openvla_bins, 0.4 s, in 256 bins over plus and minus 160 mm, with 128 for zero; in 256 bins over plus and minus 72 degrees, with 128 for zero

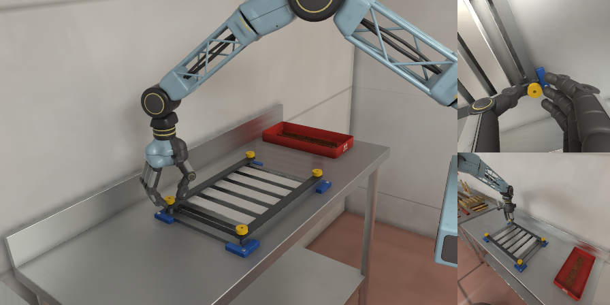R -165 119 1243, 2 92 39, -90 19 -40, 36, tips 0 -31 176, 30 27 178, 0 28 178, -30 28 178. Camera 665, -5 -92 -40

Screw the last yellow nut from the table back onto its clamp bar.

127 127 129 124 61 99 60 128 128 128 128 128 128 128 128 128 128 128 128
